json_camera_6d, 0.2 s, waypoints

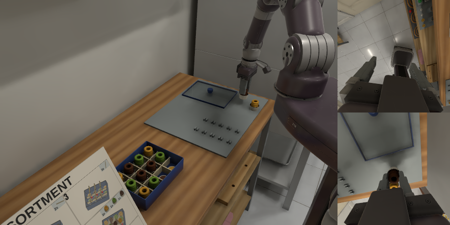R 342 -103 1297, -1 82 57, 61 -45 65, 30. L 202 280 406, 0 83 56, -40 -51 76, 94. Base. Camera 727, 0 -83 -56
{"right": {"position": [0.342, -0.103, 1.297], "rotation": [-0.793, -0.352, 0.498, 0.609, -0.449, 0.653], "gripper": 0.030}, "left": {"position": [0.202, 0.280, 0.406], "rotation": [-0.914, 0.227, -0.335, -0.405, -0.514, 0.756], "gripper": 0.094}, "base": [0.000, 0.000, 0.000]}

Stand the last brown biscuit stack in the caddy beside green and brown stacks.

{"right": {"position": [0.328, -0.118, 1.267], "rotation": [-0.803, -0.343, 0.487, 0.595, -0.455, 0.662], "gripper": 0.024}, "left": {"position": [0.202, 0.280, 0.406], "rotation": [-0.914, 0.227, -0.335, -0.405, -0.514, 0.756], "gripper": 0.094}, "base": [0.000, 0.000, 0.000]}
